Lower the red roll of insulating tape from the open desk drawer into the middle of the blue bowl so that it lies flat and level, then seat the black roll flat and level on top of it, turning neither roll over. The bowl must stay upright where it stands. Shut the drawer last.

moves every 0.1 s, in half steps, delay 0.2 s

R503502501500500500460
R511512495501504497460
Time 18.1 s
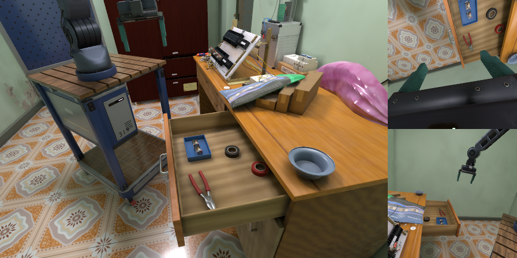C534 R457531416507597476599496510110e383392494

R524528489504510492460
R545554478507520486500
R563576466512528478460
R580596455515536471460
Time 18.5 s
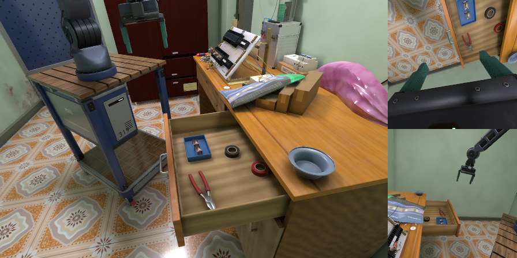C534 R460534415509597477600492506085e387392490

R590608448520542468460
R598616445521544467460
R600618444524546467474
R601620443526546466500
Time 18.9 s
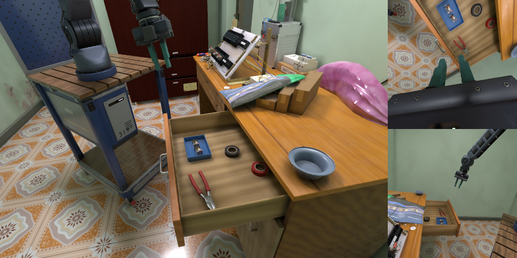C534 R474550407521596484596476482005e401400473

R601618443527546468500
R601618443529546467500
R602616445530544469500
R601616443532544469500
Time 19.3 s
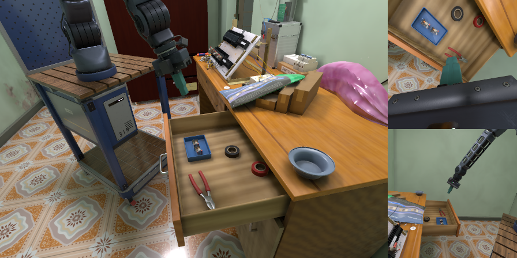C534 R490570398534593491582466454000e411414447

R601616443535542470500
R602616445536542471500
R604616446539542472500
R605614452540542474500
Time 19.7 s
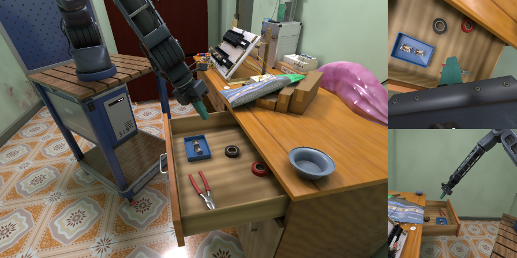C534 R507589388548588499562465429000e411436418

R606616454543540474500
R606612464543538474500e480694382
R605608470541536475500e483694401
R598596481539532479500
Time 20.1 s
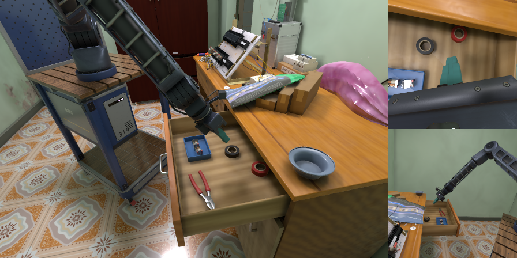C534 R524608381560580506539478411000e411465397

R586584489536528481500
R571566499529520486500
R556550502521516489500
R540532503514510493500
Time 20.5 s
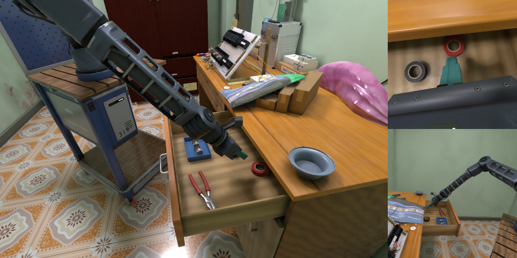C534 R538622378569571511522494403000e412491387

hold
hold
hold
R501502502
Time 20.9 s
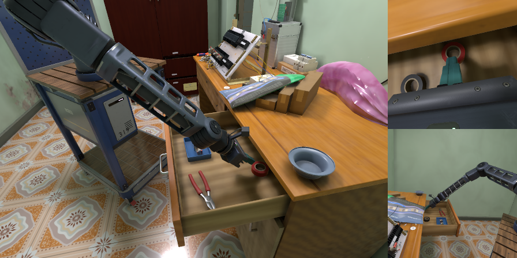C534 R543626379572569513517500402000e413499385

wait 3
R503504501
hold
hold
R501504502
hold
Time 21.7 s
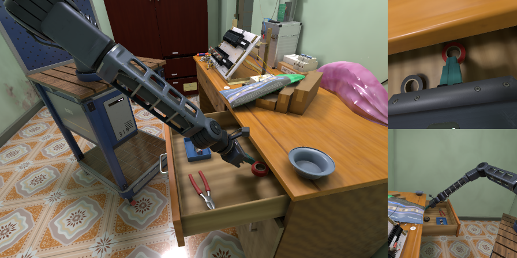C534 R543626379572568513517500402000e413499385

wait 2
R513514501
R525524502
R537534505
R539536505
R535534506
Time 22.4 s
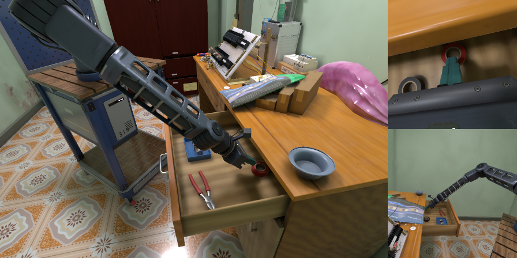C534 R546629379572568513518500402000e416502386

R529528505
R525524505
R519522504
R514516503
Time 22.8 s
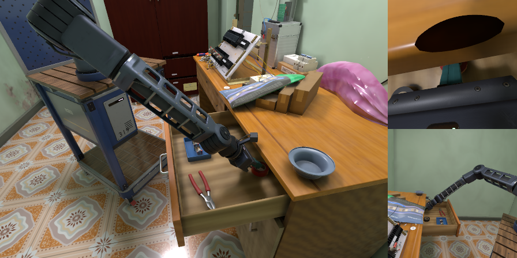C534 R551634380572568513518500402000e421507387

R506508501
R489504498
R472504497
R466506496499500506500
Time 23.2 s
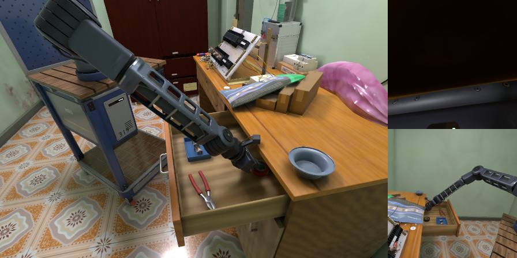C534 R552635380572568513518500402000e422508387

R468506495498500511500
R475508498497500517500
R477508498496500519500
R482508498497500521500
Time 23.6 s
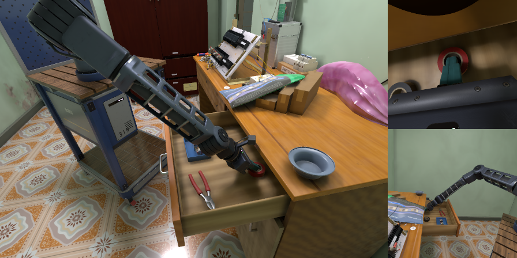C534 R547636379569572512518500402000e422504388

R482508498497500521500
R483506497496500519500
R481506496496500519500
R482506498496500519500
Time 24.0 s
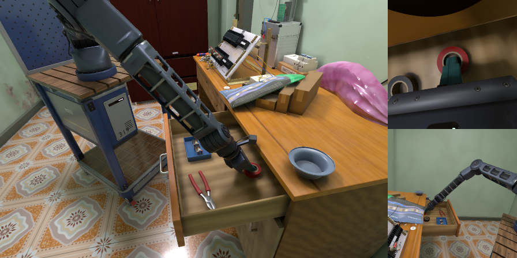C534 R544637379561578511518500402000e430496394

R482508498496500519500
R486508497498500518500
R491506497498500516500
hold
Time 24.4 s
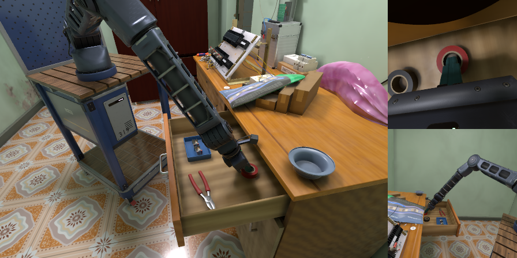C534 R540637378552585509518500402000e442487404

hold
hold
hold
hold
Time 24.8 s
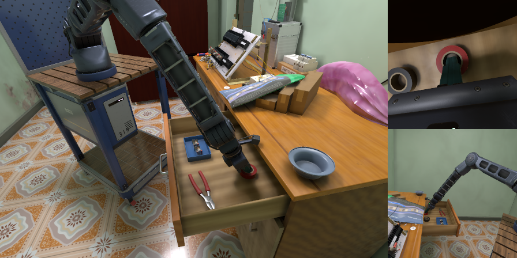C534 R540637378548587509518500402000e446486408

R501502502498500501510
hold
hold
hold
hold
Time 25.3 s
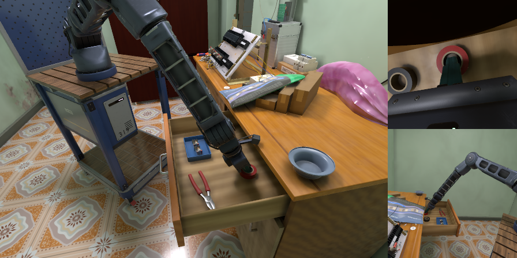C534 R540637378548588508518500402006e447485409

hold
R497494499
R489476498
R475450495e470452498
R463424491500502500500e458426501
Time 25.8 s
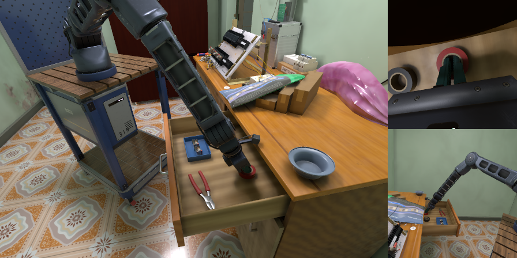C534 R539637378548588508518500402007e446484409

R453404483500506500500e452408507
R452386471500510500500
R459378460501514502500
R470374450501518502500
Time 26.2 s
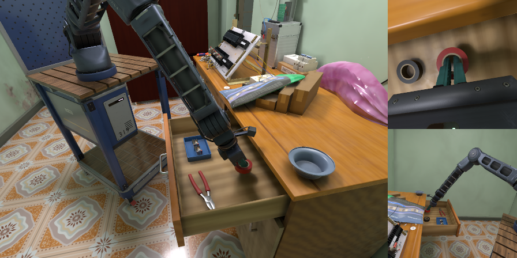C534 R533624376548587507516500401007e440470411

R483376442499522503500
R497376437499526503500
R518382433499530503500
R541390428501532502500
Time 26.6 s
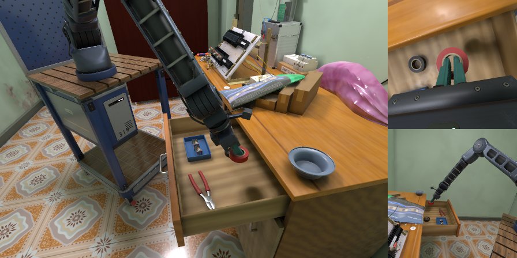C534 R528603367548588502505500400007e437455418

R568408429500532500500
R594426431499532498500e571518549
R614450440499530498500
R625472447499526498500
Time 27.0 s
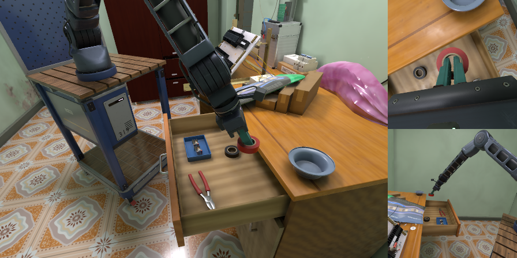C534 R535585355547588494487500401007e445451429

R623494455499522498500
R612514463499516498500
R592524473
R569528478
